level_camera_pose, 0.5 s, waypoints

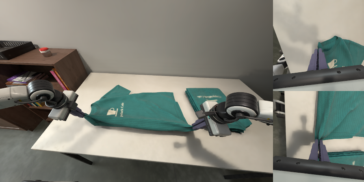R 312 471 212, 2 98 19, 9 -19 98, 5. L -321 471 281, 2 97 22, 9 -22 97, 4. Base. Camera 576, 0 70 71, 100 0 0
R578618303502598519509481598005 L420618320502597522509478597004 B500500500

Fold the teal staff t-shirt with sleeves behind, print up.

R577628291502598518509482598002 L419629309501599516509484598001
